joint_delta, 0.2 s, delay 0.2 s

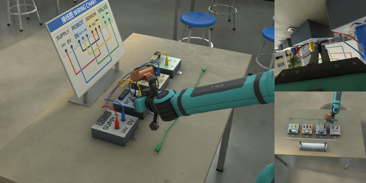R joints 5 -23 143 -96 25 109, 544 -134 78, 77 -48 -41, 53 85 0, 12. Camera 40 865 835, 38 -75 -54, -89 -45 1

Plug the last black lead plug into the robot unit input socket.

R500507509469500535488
